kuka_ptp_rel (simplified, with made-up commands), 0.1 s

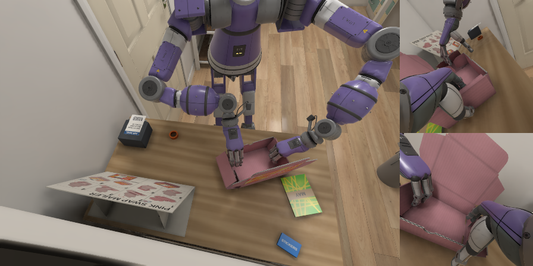R joints 73 36 -86 118 14 -78 80, 444 -46 69, 7 1 -100, 99 11 7, 93, tips 15 -7 125, 21 101 126, 4 103 126, -13 102 122. L joints 102 46 -126 89 -27 24 87, 451 135 27, 3 -13 -99, -16 98 -14, 28, tips 15 -27 124, 21 -71 126, 4 -69 125, -12 -67 122. Torso joints 478. Base. Camera 813 -128 828, -53 -8 -84, 1 99 -10

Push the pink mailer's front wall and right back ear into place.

R: PTP_REL {A1 0.75, A2 -0.24, A3 -1.62, A4 0.31, A5 -1.65, A6 1.37, A7 0.28}
R: GRIP(96.0)
R: SET_index({index_x -0.5, index_y 1.7, index_z -1.1})
L: PTP_REL {A1 0.33, A2 0.10, A3 -0.12, A4 0.26, A5 -0.09, A6 -0.07, A7 0.16}
L: GRIP(26.8)
SET_torso({t1 -0.8})
